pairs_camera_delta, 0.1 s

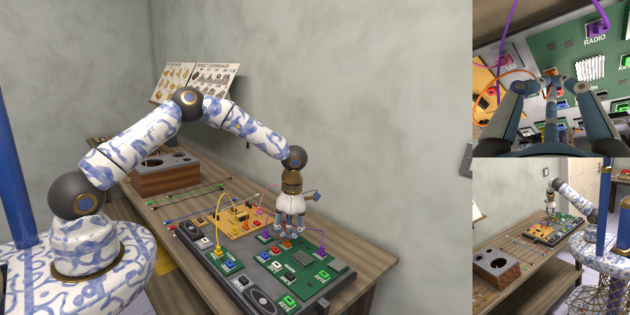R 163 238 833, 0 94 34, -19 33 -92, 2, tips 0 -9 147, 8 5 147, -7 4 146. Base. Camera 588, 2 -94 -33

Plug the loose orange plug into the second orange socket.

position x=+0 y=+0 z=+0 rotation rx=+0.0 ry=-0.1 rz=-0.1 grip=+11 thumb thumb_x=+0 thumb_y=-6 thumb_z=-1 index index_x=+5 index_y=+2 index_z=+0 middle middle_x=-5 middle_y=+2 middle_z=+0 | base forward=+0 left=+0 turn_left=+0.0
